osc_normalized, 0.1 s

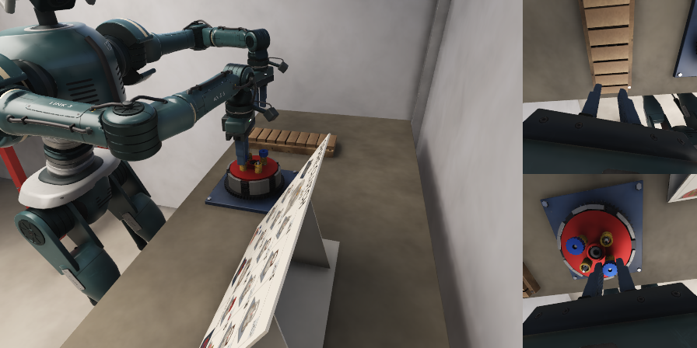R 444 78 110, -1 0 -100, 7 -100 0, 23. L 395 394 137, 0 0 -100, -31 -95 0, 30. Base. Camera 723 -651 531, -26 81 -52, 96 28 -3

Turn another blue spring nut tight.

[-0.004, 0.001, 0.000, -0.002, 0.001, -0.038, 1.00, 0.000, 0.000, 0.000, 0.000, 0.000, 0.000, 0.46, 0.000, 0.000, 0.000]
